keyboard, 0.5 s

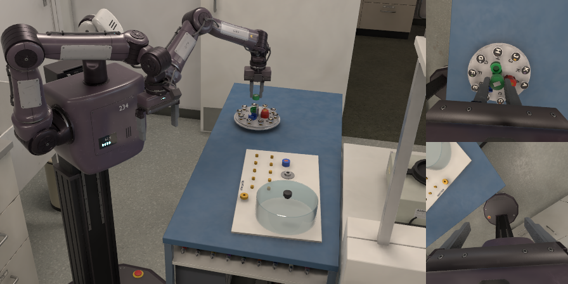R -147 735 1309, 0 100 0, -71 0 -71, 110. L 196 952 2002, 0 100 -1, 100 0 -4, 28. Base. Camera 1952, 1 51 86, 100 -1 0

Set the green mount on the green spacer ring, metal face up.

L> a4 f36 w6 x28
